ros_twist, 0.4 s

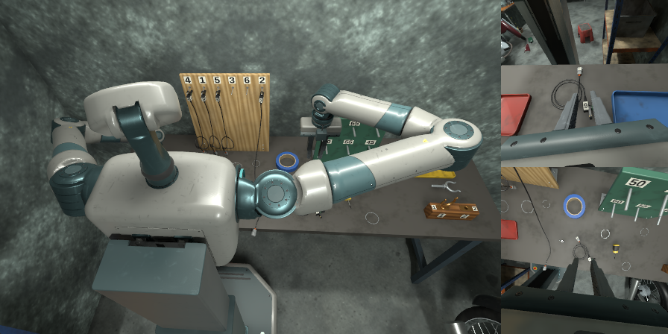R 404 -388 307, 0 0 -100, 0 -100 0, 30. L 389 260 35, -70 -13 -71, -18 98 0, 30. Base. Camera -282 -230 1131, 60 7 -80, 6 -100 -5

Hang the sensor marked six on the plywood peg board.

right_twist: {linear: {x: 0.000, y: 0.000, z: 0.000}, angular: {x: 0.00, y: 0.00, z: 0.00}}
right_gripper: {position: 0.030}
left_twist: {linear: {x: -0.005, y: 0.001, z: -0.021}, angular: {x: 0.00, y: 0.00, z: 0.00}}
left_gripper: {position: 0.030}
cmd_vel: {linear: {x: 0.000, y: 0.000}, angular: {z: 0.000}}
